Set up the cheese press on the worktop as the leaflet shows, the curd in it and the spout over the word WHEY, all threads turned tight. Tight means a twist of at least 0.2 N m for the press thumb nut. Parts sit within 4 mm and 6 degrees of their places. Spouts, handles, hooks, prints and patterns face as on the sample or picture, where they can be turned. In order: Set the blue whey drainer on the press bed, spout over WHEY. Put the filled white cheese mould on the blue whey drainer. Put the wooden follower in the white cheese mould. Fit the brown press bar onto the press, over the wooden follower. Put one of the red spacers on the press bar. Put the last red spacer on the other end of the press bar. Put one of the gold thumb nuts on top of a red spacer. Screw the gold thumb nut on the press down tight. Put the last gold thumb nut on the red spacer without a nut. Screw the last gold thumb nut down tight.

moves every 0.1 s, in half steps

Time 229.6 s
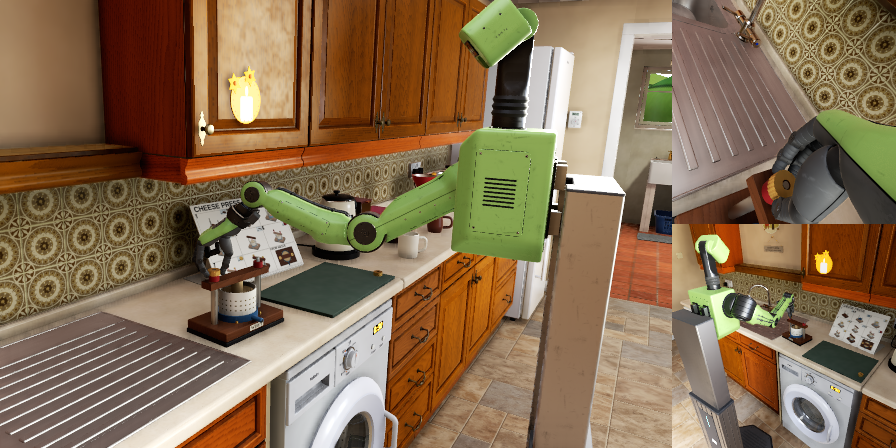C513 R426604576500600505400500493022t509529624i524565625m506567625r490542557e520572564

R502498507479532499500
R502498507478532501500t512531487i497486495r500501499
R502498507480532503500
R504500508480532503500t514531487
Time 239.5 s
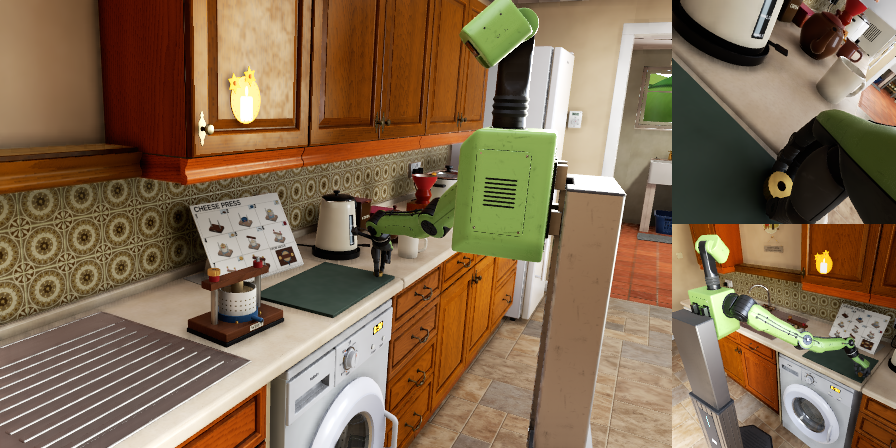C513 R539642709500600500527500596024t515527625i524565626m507565626r490541558e572575624

R500478500500506500500r500501498
R488464491501506498500r500501498
R468452476499500497500
R448452457500488496500
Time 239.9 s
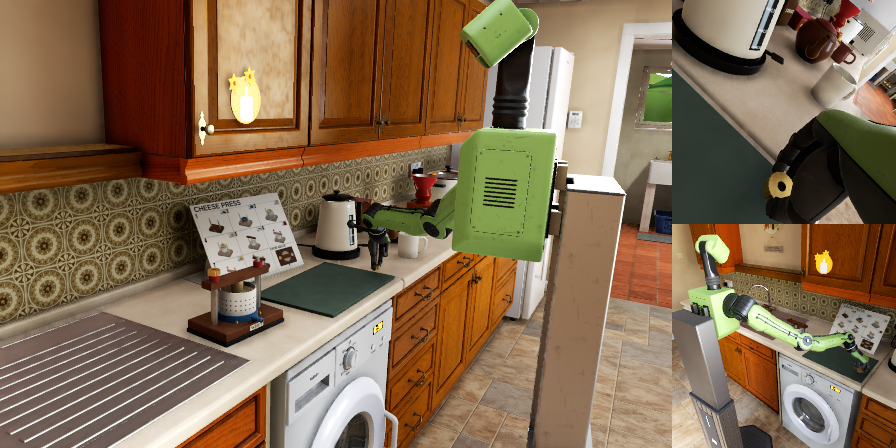C513 R535634706501600500528500596023t515526625i524565626m506565626r490542556e573576624

R430458440500478496500i499489497r500501499
R421466430499470497500
R420466428499468497500
R421468426497466497500
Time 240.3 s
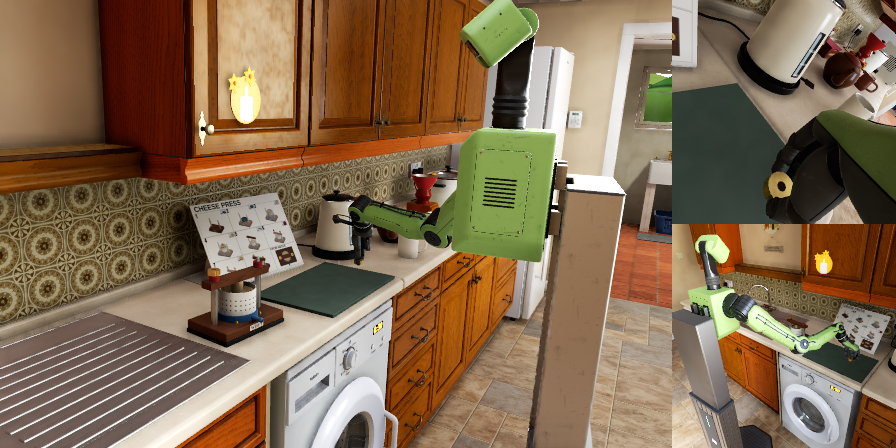C513 R519627692504600500507500600023t515526625i524564626m506565626r490543555e574581620

R421466424498466499500
R422466422497466501500
R425464421497466501500
R426464422497464501500
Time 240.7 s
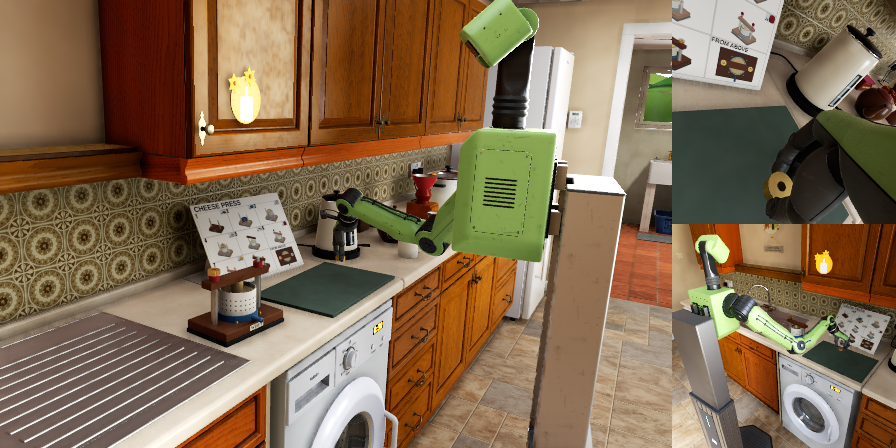C513 R503619676504600500482501598023t515526625i524564626m506565626r490543555e569585615

R426464422497464501500
R427464420497464501500
R430464419497466501500
R429462416497464501500
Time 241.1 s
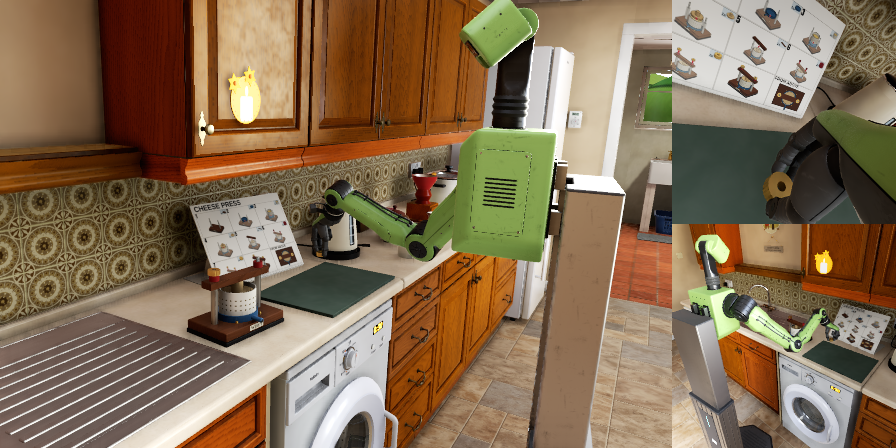C513 R488612660504600500457502590023t515526625i524564626m506565626r490543555e562588609

R430462417499464502500
R430462417499464504500
R433462416497466503500
R433462416497466501500
